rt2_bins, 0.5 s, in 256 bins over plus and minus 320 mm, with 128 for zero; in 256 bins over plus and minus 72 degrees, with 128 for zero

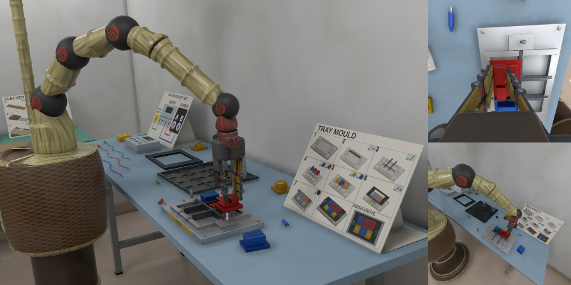R 515 -531 891, 1 1 -100, -100 -9 -1, 26. Base. Camera -10 -1777 1376, 35 91 -23, 93 -37 -7

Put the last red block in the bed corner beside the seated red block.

0 128 128 123 128 128 128 226 128 128 128
